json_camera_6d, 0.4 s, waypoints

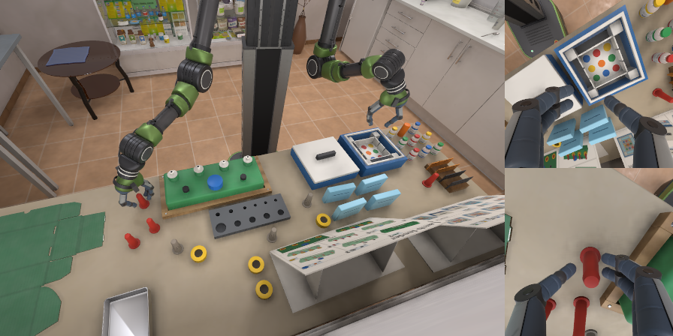R -416 118 876, -3 63 78, 67 -56 49, 37, tips 0 -27 145, 12 26 147, -12 26 147. L 507 -183 940, -4 63 78, 96 24 -15, 44, tips 0 31 145, 12 -30 147, -12 -30 147. Base. Camera 814, 4 -63 -78
{"right": {"position": [-0.416, 0.118, 0.876], "rotation": [-0.745, -0.534, 0.399, 0.666, -0.565, 0.487], "gripper": 0.037, "thumb": [0.000, -0.027, 0.145], "index": [0.012, 0.026, 0.147], "middle": [-0.012, 0.026, 0.147]}, "left": {"position": [0.507, -0.183, 0.940], "rotation": [0.284, -0.741, 0.609, 0.958, 0.244, -0.150], "gripper": 0.044, "thumb": [0.000, 0.031, 0.145], "index": [0.012, -0.030, 0.147], "middle": [-0.012, -0.030, 0.147]}, "base": [0.000, 0.000, 0.000]}

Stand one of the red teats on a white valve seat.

{"right": {"position": [-0.417, 0.125, 0.886], "rotation": [-0.745, -0.534, 0.399, 0.666, -0.563, 0.489], "gripper": 0.035, "thumb": [0.000, -0.025, 0.145], "index": [0.012, 0.024, 0.147], "middle": [-0.012, 0.024, 0.146]}, "left": {"position": [0.507, -0.183, 0.941], "rotation": [0.284, -0.741, 0.609, 0.958, 0.244, -0.149], "gripper": 0.044, "thumb": [0.000, 0.031, 0.145], "index": [0.012, -0.031, 0.147], "middle": [-0.012, -0.031, 0.147]}, "base": [0.000, 0.000, 0.000]}
